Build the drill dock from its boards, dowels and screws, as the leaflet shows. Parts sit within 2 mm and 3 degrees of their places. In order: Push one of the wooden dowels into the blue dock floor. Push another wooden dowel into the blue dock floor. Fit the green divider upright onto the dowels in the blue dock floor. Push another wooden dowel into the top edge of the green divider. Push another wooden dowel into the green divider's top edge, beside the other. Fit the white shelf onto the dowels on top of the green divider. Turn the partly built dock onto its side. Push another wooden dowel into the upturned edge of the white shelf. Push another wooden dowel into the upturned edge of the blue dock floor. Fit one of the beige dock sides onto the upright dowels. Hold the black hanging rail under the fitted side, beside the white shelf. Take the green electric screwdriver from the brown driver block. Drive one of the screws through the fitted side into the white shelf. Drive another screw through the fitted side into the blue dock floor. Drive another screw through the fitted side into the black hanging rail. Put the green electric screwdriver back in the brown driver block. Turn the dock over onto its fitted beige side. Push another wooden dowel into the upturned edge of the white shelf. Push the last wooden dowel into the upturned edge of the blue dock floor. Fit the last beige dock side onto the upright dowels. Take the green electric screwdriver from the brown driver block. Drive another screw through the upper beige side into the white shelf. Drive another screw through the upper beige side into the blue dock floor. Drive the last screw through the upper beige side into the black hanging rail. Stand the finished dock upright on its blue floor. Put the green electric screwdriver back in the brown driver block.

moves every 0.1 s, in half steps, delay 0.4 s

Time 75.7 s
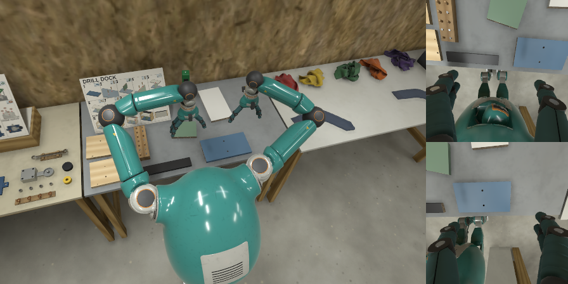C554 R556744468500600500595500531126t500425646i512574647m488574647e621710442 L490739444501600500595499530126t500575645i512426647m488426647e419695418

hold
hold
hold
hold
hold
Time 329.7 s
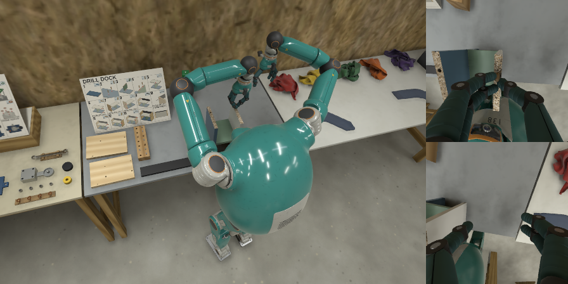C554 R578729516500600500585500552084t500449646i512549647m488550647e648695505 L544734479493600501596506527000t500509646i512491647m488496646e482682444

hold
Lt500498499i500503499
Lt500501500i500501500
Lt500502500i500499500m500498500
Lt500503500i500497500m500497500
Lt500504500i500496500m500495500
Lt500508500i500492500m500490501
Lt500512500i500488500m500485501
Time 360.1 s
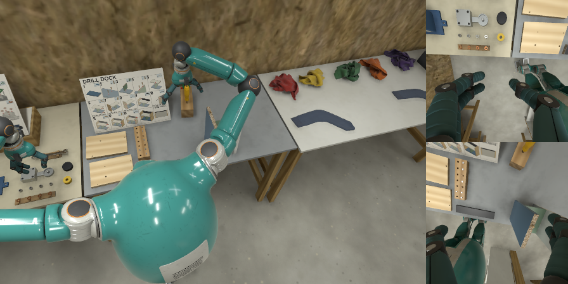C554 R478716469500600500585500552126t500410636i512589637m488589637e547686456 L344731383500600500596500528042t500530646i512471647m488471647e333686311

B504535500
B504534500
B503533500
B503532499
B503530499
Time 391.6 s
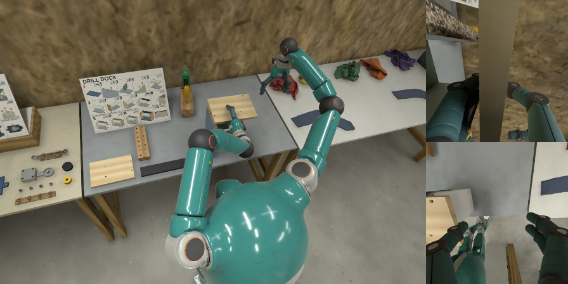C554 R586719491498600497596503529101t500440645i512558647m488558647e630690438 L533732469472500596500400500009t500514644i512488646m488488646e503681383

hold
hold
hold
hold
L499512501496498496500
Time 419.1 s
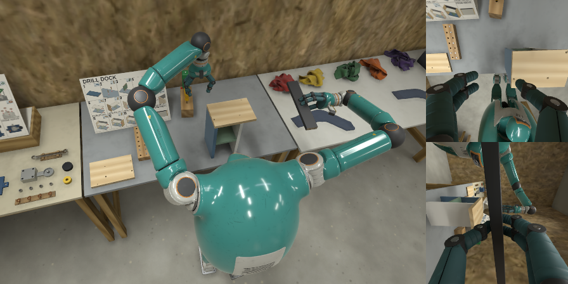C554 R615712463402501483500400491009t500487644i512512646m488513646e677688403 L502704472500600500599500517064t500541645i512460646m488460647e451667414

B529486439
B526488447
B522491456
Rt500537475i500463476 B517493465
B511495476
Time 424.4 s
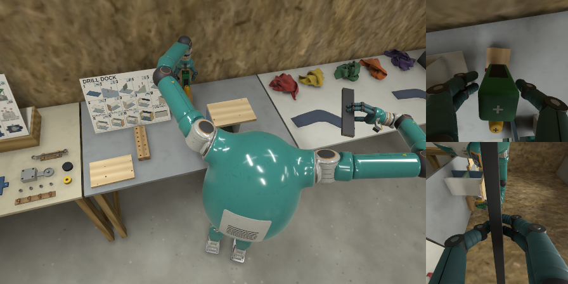C554 R663712455403501524497400492009t500486644i512512646m488513645e696688374 L478764552501600501599499511064t500541645i512460646m488460647e460699479

L500504500
hold
hold
Lt500496500i500504500m500504500
Lt500495500i500505500m500505500
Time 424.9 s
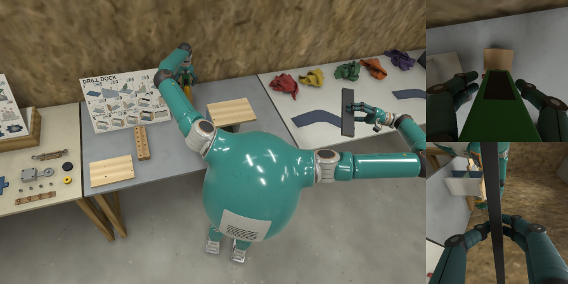C554 R663712455403501524497400492009t500486644i512512646m488513645e696688374 L478773552501600502599499511064t500541645i512460646m488460647e460703479

Lt500495500m500505500
Lt500495500i500505500m500505500
Lt500495500i500505500m500505500
Lt500495500i500505500m500505500
Lt500495500i500505500m500505500
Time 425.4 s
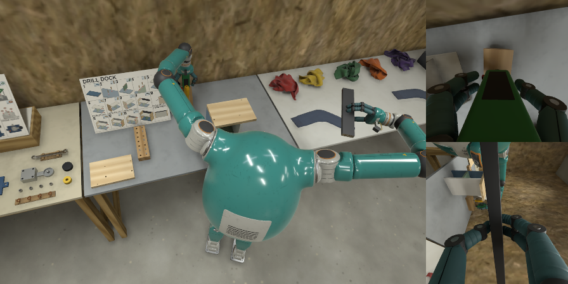C554 R663712455403501524497400492009t500486644i512512646m488513645e696688374 L478773552501600502599499511059t500538645i512462646m488463647e460703479

Lt500496500i500505500m500505500
Lt500496500i500505500m500505500
Lt500501500i500505500m500505500
Lt500501500i500499500m500505500
Lt500491498i500506499m500506498
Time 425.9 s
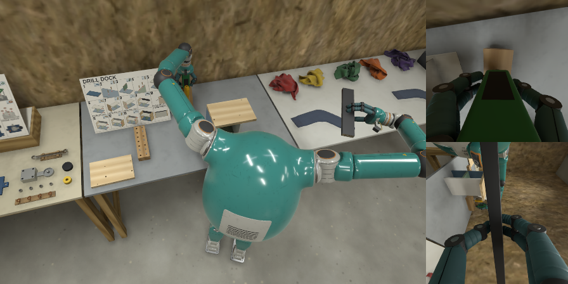C554 R663712455403501524497400492009t500486644i512512646m488513645e696688374 L478773552501600502599499511045t500531645i512469646m488469647e460703479

Lt500472490i500519494m500519493
Lt500458478i500532487m500531486
Lt500455474i500535484m500535484
Li500536484m500536483
Rt500537476i500462474 Lm500536484
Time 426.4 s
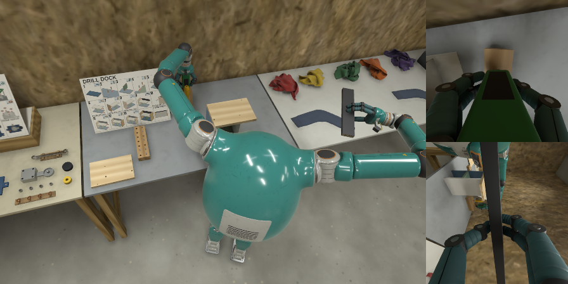C554 R663712455403501524497400492009t500486644i512512646m488513645e696688374 L478773552501600502599499511040t500530645i512472646m488474647e460703479

hold
hold
L500476500
L500448500
L500416500
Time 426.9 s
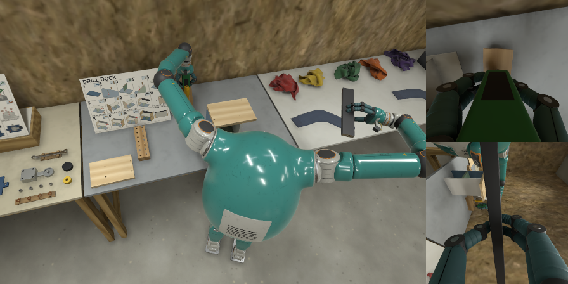C554 R663712455403501524497400492009t500486644i512512646m488512645e696688374 L478773552501600502599499511035t500527645i512474646m488475646e460703479

L500398497
L500390497
L498394496499502499500
L497394495498502496500
L498394493
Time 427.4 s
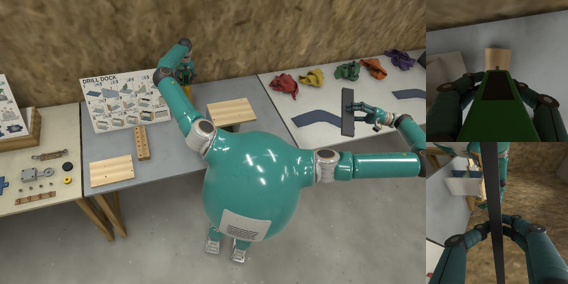C554 R663712455403501524497400492009t500486644i512512646m488512645e696688374 L478763552501600502599499511035t500527645i512474646m488475646e460699479

L496394486500502497500
L496398480498502496500
L491400471498502496500
L491406459500504497500
L485418441501504499500e464462460
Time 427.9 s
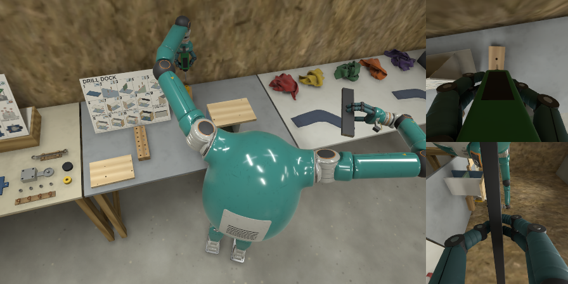C554 R663712455403501524497400492009t500486644i512512646m488512645e696688374 L478734551503600501599497510035t500527645i512474646m488475646e462688478

L482436425500504500500e448472448
L477466409e430490434
L476492404500502503500e422502422
L476524404499504504500e425514422
L476538406e432518417
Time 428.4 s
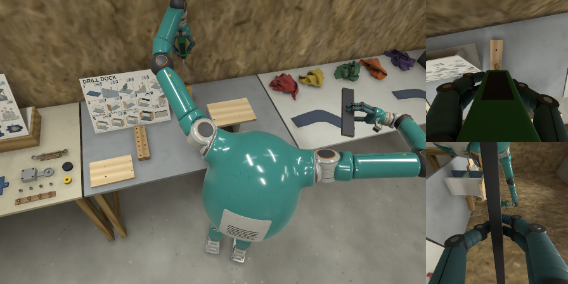C554 R663712456403501524497400492009t500486644i512512646m488512645e696688374 L476708541506600501600494507035t500527645i512474646m488475646e459677472

L478552411497502500500
L480558415499502501500
L481568419497500503500
L483568423497500503500
L483570426
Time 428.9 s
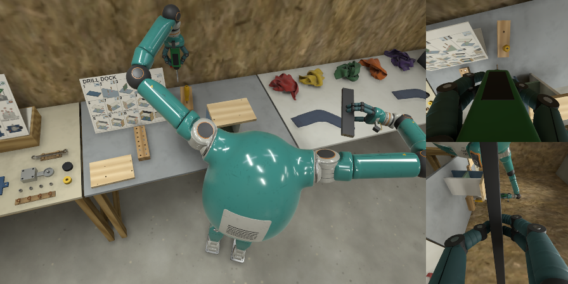C554 R663712455403501524497400492009t500486644i512512646m488512645e696689374 L469708516503600502600496504035t500527645i512474646m488475646e439678451

L485572430
L485566438497502500500
L487558448e489512447
L491544462
L494528473500500500500
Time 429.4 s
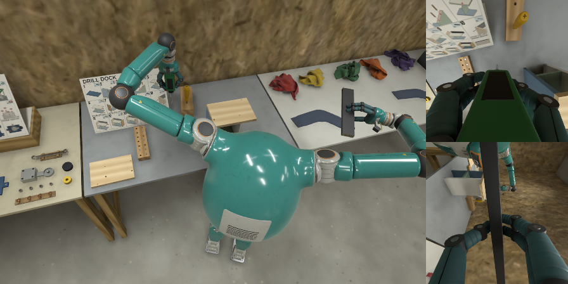C554 R663712455403501524497400492009t500486644i512512646m488512645e696688374 L464726494501600501600499503035t500527645i512474646m488475646e428683429

Rt500536477 L496514486
hold
hold
hold
B500501505
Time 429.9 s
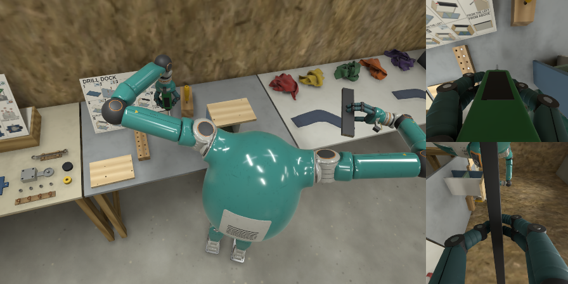C554 R663712455403501524497400492009t500486644i512512646m488512645e696688374 L460741481500600500600500502035t500527645i512474646m488475646e425685415

B500504518
L499498499 B500509535
B500512550
B500514559
B500515560
B501513552
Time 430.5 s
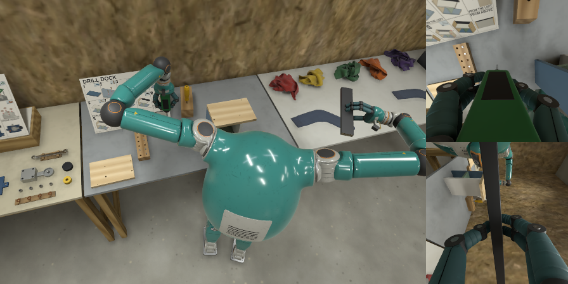C554 R661712458402501522497400492009t500486644i512512646m488512645e695688377 L458741479500600500600500505035t500527645i512474646m488475646e424685412

B501509539
B500505522
hold
hold
hold
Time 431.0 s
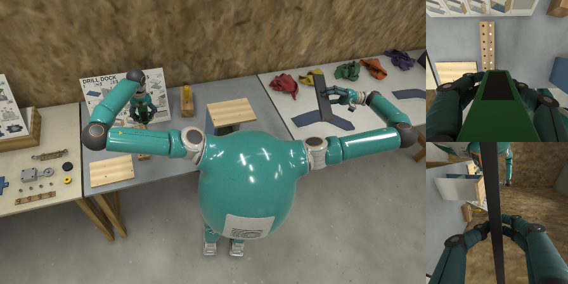C554 R637712479400501501499400491009t500486644i512512646m488512645e688688407 L434741458500600500597500525035t500527645i512474646m488475646e415685385

hold
hold
hold
hold
hold
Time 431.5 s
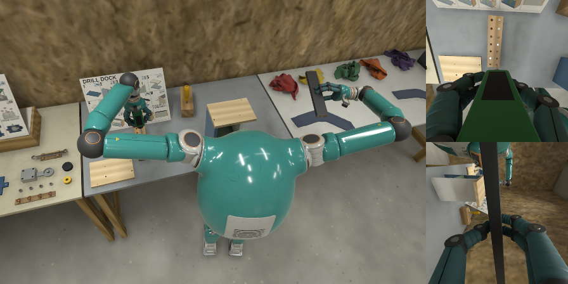C554 R633712482400501498499400491009t500486644i512512646m488512645e686688412 L431741453500600500596500528035t500527645i512474646m488475646e414685380

hold
R480516504510498501500 L500520500
R459534509521496503500 L501546499
R441552515530494505500 L501570499
R429562517537492506500 L500580500
R422568518540492506500 L500564500
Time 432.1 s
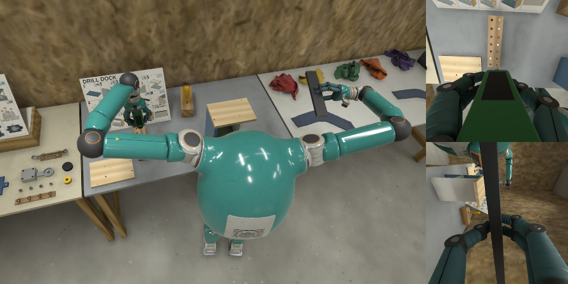C554 R633712482400501498499400491009t500486644i512512646m488512645e686688412 L431741453500600500596500528035t500527645i512474646m488475646e414685380

R419570519541492508500 L501538499
R420568517543492506500 L501516499
R420568517541492505500
R422568518541492505500
R422568518541492508500e467554561
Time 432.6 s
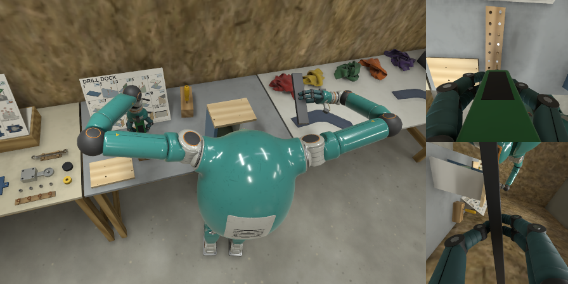C554 R617726486400497491506407463009t500486644i512512646m488512645e685696423 L431759453500600500596500528035t500527645i512474646m488475646e414684382

R422568518541494508500
R420566517541494505500
R420568517541492505500
R420568517540492506500
R420566514537494506500
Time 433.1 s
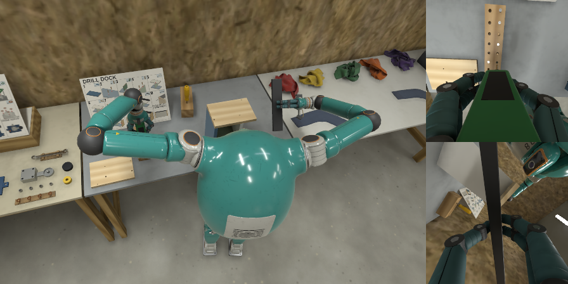C554 R595745491402495482516429431009t500486644i512512646m488512645e678711441 L431761453500600500596500528035t500527645i512474646m488475646e414684383

R420562509533494505500
R423550496521496503500e452538530 L500498500
R430536488
R445522486
R463514488
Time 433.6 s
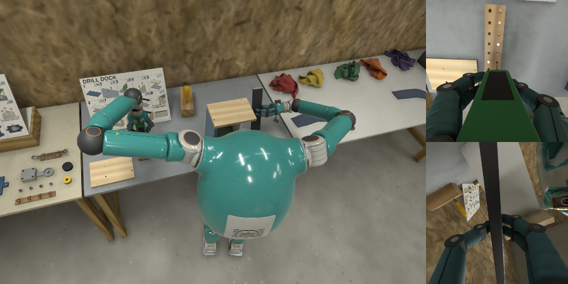C554 R572763495404497474525461411009t500486644i512512646m488512645e664729455 L431761453500600500596500528035t500527645i512474646m488475646e414684383

R481506494t500536478i500462473
hold
R501498499501500499500
hold
hold
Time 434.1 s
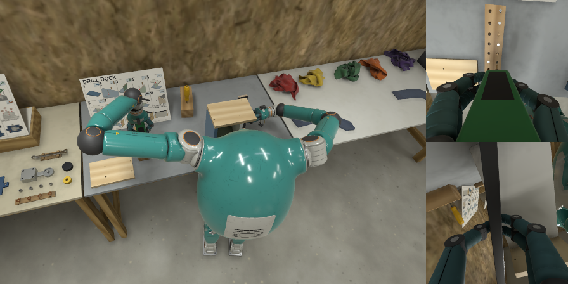C554 R556773493404498472527470408009t500486644i512512646m488512645e655737460 L431761453500600500596500528035t500527645i512474646m488475646e414684383

Rt500538477
hold
L500500500
L500502500
Rt500539475i500464474 L499504501
